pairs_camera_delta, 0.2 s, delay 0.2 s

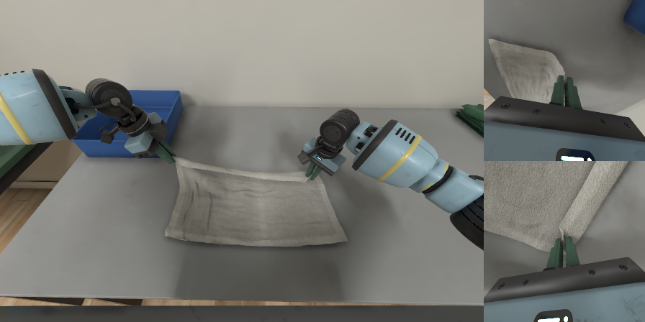R 232 46 622, -4 62 78, -66 -60 45, 7. L -206 -10 540, 33 58 74, 4 -79 61, 5. Base. Head 0 49. Camera 518, 0 -66 -75

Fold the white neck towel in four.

R: position x=-4 y=-4 z=+2 grip=-1 | L: position x=+0 y=+0 z=+0 rotation rx=+0.1 ry=+0.0 rz=+0.0 grip=-5 | head pan=+0.0 tilt=-0.2
